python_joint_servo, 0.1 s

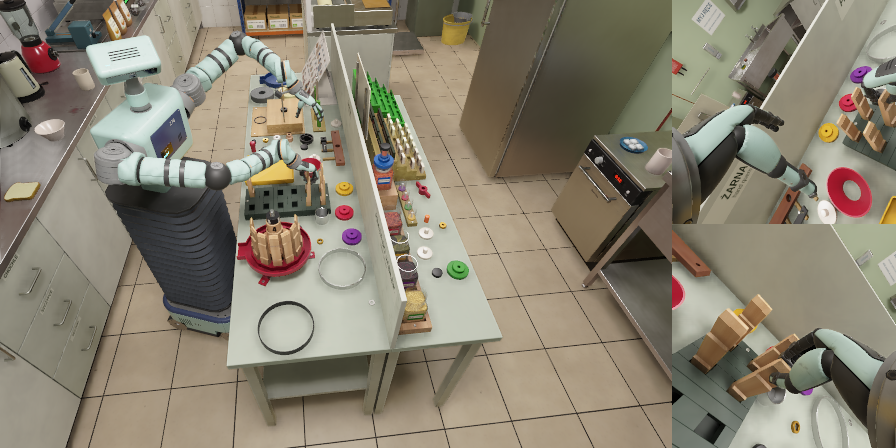R joints 85 2 -80 55 68 -68 80, 539 164 163, 0 0 -100, 94 35 0, 6, tips 13 30 104, 18 49 105, 4 49 105. L joints 88 93 -81 113 97 -67 65, 493 346 343, 0 0 -100, -100 0 0, 81, tips 13 10 103, 18 -89 104, 3 -90 105. Torso joints 323. Base. Camera 937 -976 1221, -16 65 -74, 97 24 0
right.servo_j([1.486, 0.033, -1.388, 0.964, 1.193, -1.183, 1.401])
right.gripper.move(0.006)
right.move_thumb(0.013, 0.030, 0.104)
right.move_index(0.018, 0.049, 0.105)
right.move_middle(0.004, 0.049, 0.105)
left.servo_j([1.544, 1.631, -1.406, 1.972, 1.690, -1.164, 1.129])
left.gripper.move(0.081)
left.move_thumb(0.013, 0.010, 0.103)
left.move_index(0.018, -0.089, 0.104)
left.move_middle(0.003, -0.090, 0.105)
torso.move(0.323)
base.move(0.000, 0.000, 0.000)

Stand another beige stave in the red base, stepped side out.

right.servo_j([1.488, 0.037, -1.385, 0.972, 1.196, -1.189, 1.404])
right.gripper.move(0.000)
right.move_thumb(0.014, 0.044, 0.100)
right.move_index(0.018, 0.041, 0.102)
right.move_middle(0.004, 0.045, 0.104)
left.servo_j([1.544, 1.632, -1.406, 1.973, 1.690, -1.164, 1.129])
